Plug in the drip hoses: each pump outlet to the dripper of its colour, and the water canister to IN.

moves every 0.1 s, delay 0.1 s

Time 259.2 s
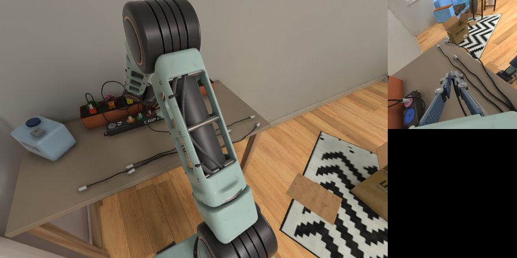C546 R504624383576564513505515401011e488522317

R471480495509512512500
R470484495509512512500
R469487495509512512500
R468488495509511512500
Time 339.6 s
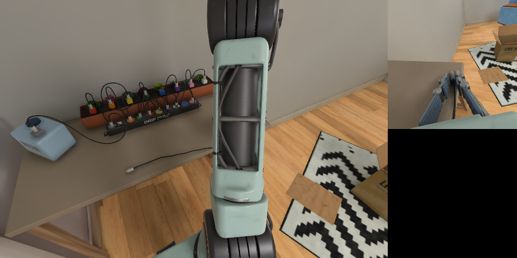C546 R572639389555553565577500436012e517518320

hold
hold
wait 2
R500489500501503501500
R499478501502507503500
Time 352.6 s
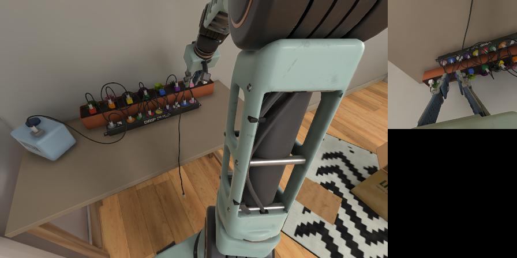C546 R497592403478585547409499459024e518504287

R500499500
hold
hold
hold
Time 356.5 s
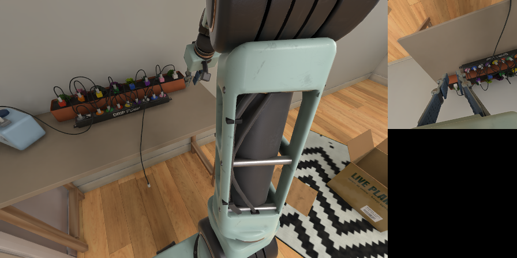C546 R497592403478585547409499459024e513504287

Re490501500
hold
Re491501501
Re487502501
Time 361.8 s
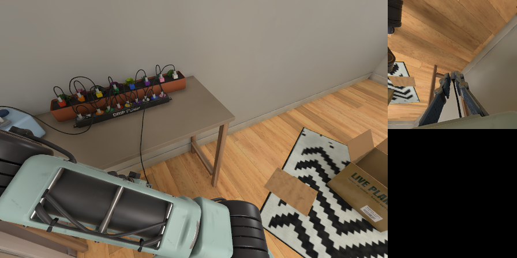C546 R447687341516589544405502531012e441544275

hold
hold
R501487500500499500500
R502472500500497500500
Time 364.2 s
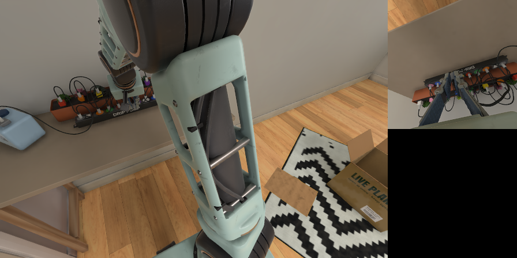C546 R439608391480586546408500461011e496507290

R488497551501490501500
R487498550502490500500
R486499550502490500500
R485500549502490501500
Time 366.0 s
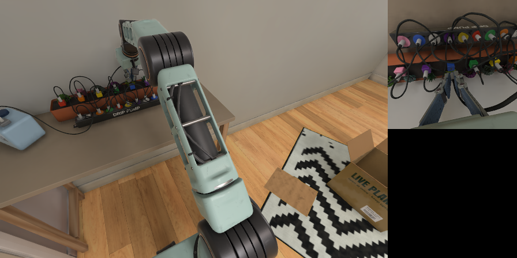C546 R423610440467585541422500437011e486538333

R501505501
R500503500
R500504500
hold
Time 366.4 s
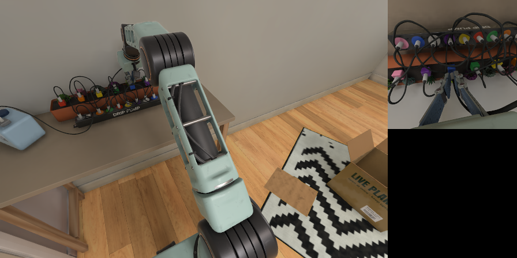C546 R423612440466585541422499437011e486538334

hold
R500502500
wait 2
R499503500500504499500
R498503499499508499500
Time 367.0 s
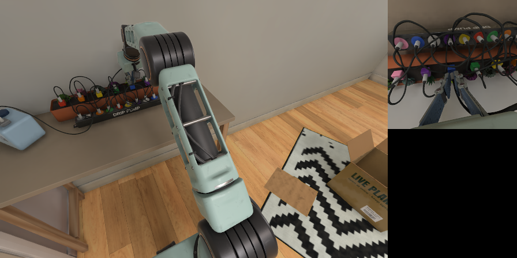C546 R423612440466585542422499438011e486538334

R498504499499511500500
R498507499499513500500
R498509498498515500500
R498511498498516500500
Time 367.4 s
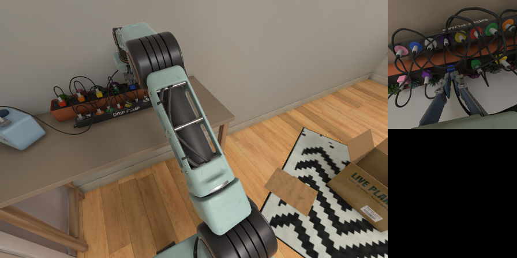C546 R423613440476585547410500456011e479538330

R497511498498518500500
R497512498498519499500
R496512498497519500500
R497512499498516500500
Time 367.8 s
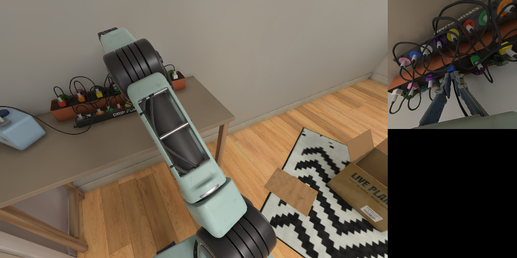C546 R422613440488585552402500478011e472541327

R499512499498503500500
R500512500498489500500
R502512500497482500500
R502511501498481499500
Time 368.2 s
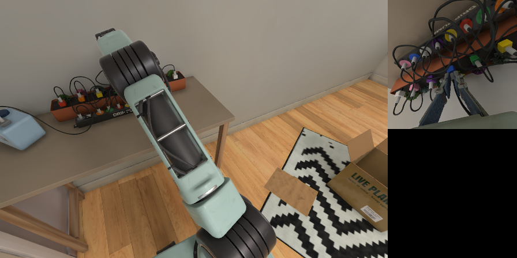C546 R422613440487584552403499477011e470542327

R502511501498481498500
R501511501498482498500
R501510500498488499500
R500510500
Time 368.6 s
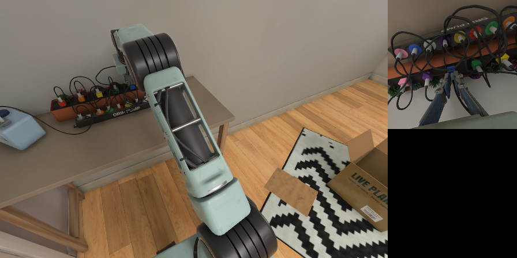C546 R423614440474585546413499451011e481538331

hold
hold
R499504500499500499500
R500498500499499500500
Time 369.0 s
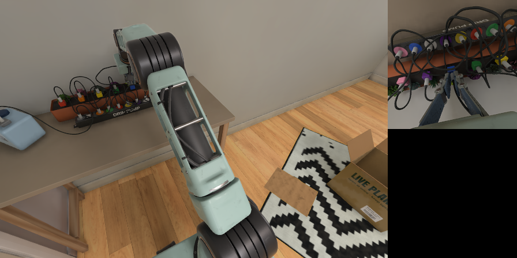C546 R423614440473585546413499451011e481538331

R501493501500494500500
R501490501500489500500
R501486501501488501500
R501484501502489501500
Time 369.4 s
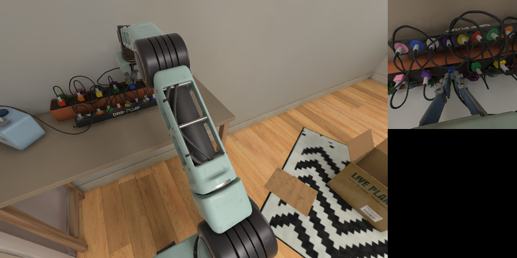C546 R424613440469586541419499441011e484539332

R501486500502493501500
hold
hold
hold
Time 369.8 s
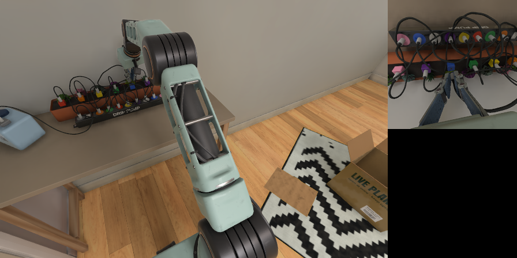C546 R423609440465585540424499435011e488538334

hold
hold
R500502500
R500502501
hold
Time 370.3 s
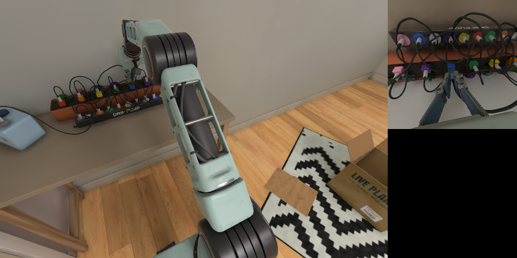C546 R424609440465585540424499435011e487539334

R500500500
hold
hold
R499504500499500498500
R499506500499500496500
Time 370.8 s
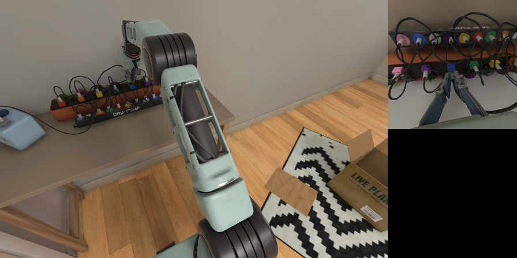C546 R423610441466585539424500435011e487540335

R499507500
R499505499500500499500
R500504500
R500504500
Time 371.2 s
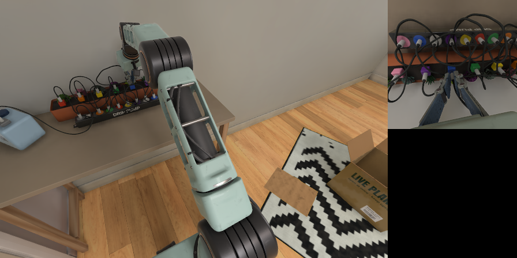C546 R423612440468586539424501435011e485541335

hold
hold
R500503500499504499500
R499504499499508499500
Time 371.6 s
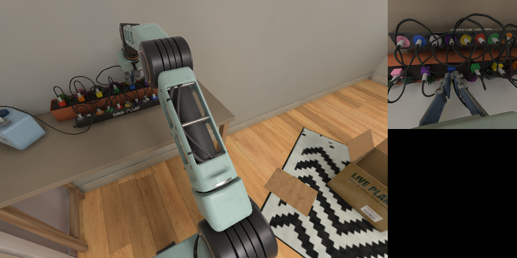C546 R423612440468586539424501435011e485541335

R499505499499511499500
R499507499499513500500
R498510499498515500500
R498511498498517500500
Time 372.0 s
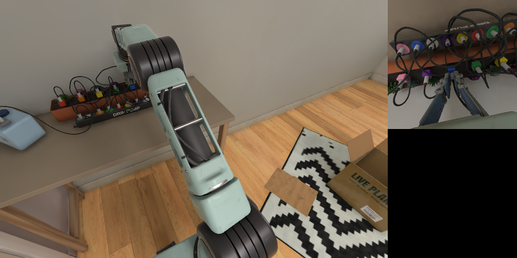C546 R423613440476586544414502450011e481540333

R497512498498518500500
R497512499498518500500
R497513499497518500500
R498513499498516500500
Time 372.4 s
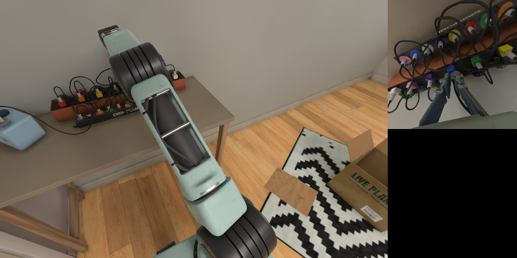C546 R422613440490587549402501478011e471545330

R499512499498503499500
R501510499498489499500
R502510500498483500500
R502510500498481499500
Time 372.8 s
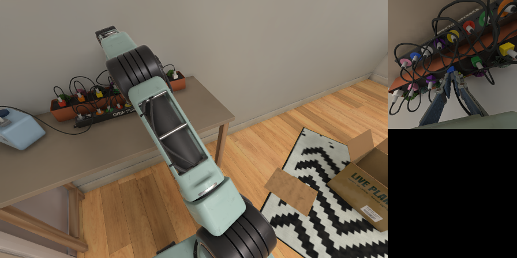C546 R422614440486587548405501470011e473543330

R502509500498481499500
R502509500498483499500
R501508500499489499500
hold
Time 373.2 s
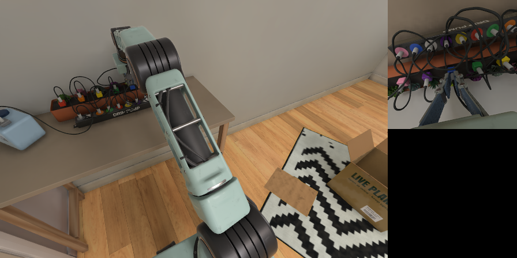C546 R423614440475587543414501448011e480541333

hold
R500504500499500499500
R500500500499500500500
hold
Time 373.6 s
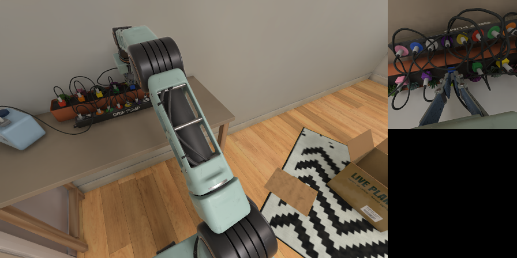C546 R423614440475587543415501448011e481541333

R500499500500500500500
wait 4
R500498500
R500497500
hold
hold
R500497500501500500513
hold
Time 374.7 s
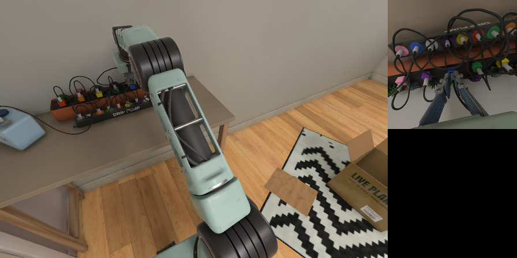C546 R423614440475587543415501448011e481541333

R500498500500500500500
R500503500
R502497497500500500496
R505484491500499500500
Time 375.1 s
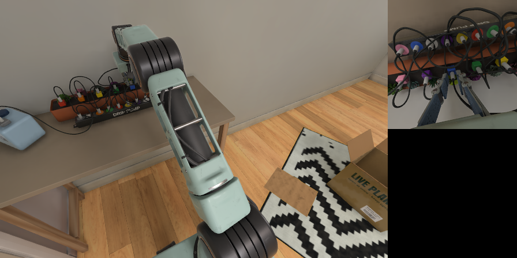C546 R423613440475587543415501448024e481541333

R510470485500497500500
R515461479500492501500
R521459476500488501500
R528463474500487500500
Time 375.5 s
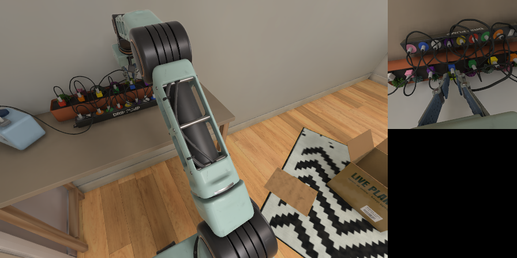C546 R428599433470586541419501441020e490527325

R535477473500487500500
R540498476500487500500
R538520483499487500500
R528538492499487500500
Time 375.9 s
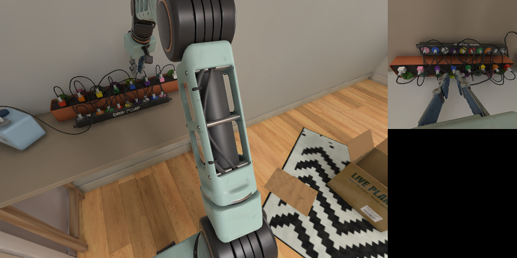C546 R443593422462585536432501426020e505517317

R516550500500486501500
R506554506500487501500
R502551508500489500500
R498541507500492500500
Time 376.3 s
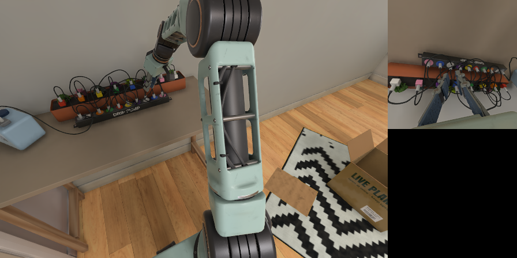C546 R449611422455585528446500416020e510522324

R498527505500496500500
R499513502
hold
hold
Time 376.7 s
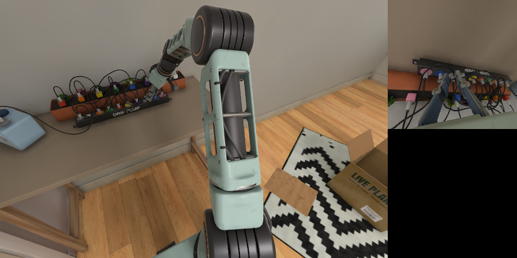C546 R449624424453585525453500412020e511528332

hold
R501508499500500500496
R502515498
R502515499
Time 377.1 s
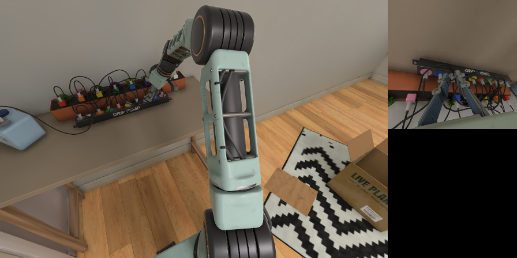C546 R449625424453585525453500412020e512529332

R501510500
R500505500
R500502500
hold
